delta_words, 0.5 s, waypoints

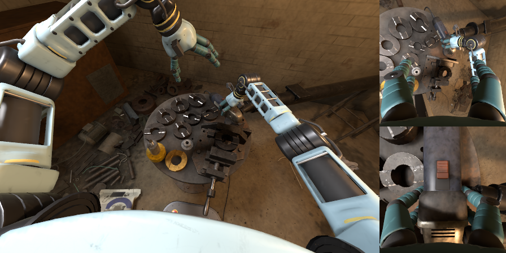R 215 532 503, -13 97 21, 90 3 43, 57, tips 19 -36 131, 19 36 131, -19 41 131, -19 -42 131. L 18 215 385, 44 86 26, 89 -44 -8, 112, tips 19 66 131, 19 -66 131, -19 -66 131, -19 66 131. Base. Head 9 54. Camera 1336, 0 81 58, 100 0 0

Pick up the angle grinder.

R left 4 up 115 near 12 tipaway 1 close 14t500528492i500458484m500457487r500544487 L left 1 up 1 near 3 tipaway 0t500500500m500500500r500500500 B500500500
